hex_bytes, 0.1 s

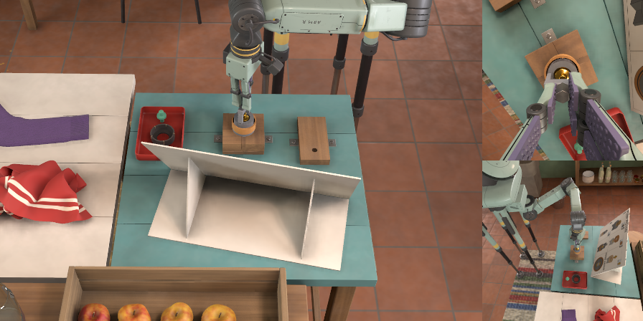R 23 1083 1087, 0 100 0, -44 0 -90, 13. Camera 1225, 1 77 64, 100 -1 0

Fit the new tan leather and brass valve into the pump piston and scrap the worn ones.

7FD7FF809800801A73FFB
